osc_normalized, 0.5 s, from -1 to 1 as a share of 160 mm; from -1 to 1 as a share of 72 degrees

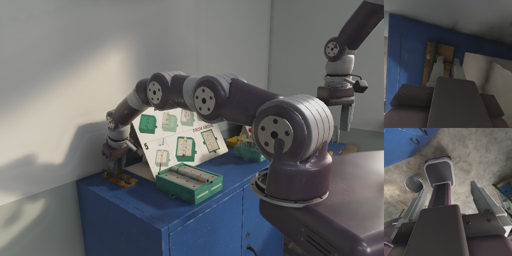R 291 -158 204, 1 0 -100, 1 -100 0, 94. L 686 416 32, 44 5 -90, 44 -88 17, 21. Base. Camera -306 512 418, 90 -35 -25, -37 -93 -2

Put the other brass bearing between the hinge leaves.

[0.002, 0.000, -0.001, 0.000, 0.000, 0.000, -1.00, -0.016, 0.003, 0.142, 0.000, 0.000, 0.000, 0.64, 0.000, 0.000, 0.000]
